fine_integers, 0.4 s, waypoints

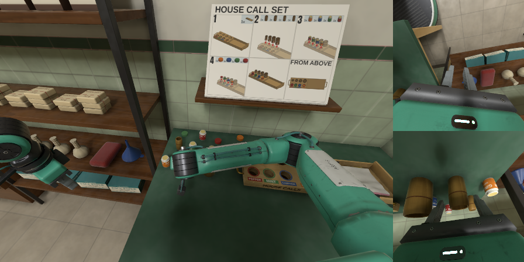R 549 -28 899, 64 -6 -76, 10 99 1, 74. L 439 340 999, 13 -1 -99, 59 81 7, 24. Base. Head -8 40. Camera 139 -10 1415, 76 -11 -64, -14 -99 0
54866,-2770,89872,1269,24387,-325,7378,43868,33986,99942,9346,28631,425,2377,0,0,0,-1389,6978

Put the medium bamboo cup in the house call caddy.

56847,-3047,88672,1235,24464,-399,7378,43893,33998,99977,9348,28635,437,2377,0,0,5,-1393,6974
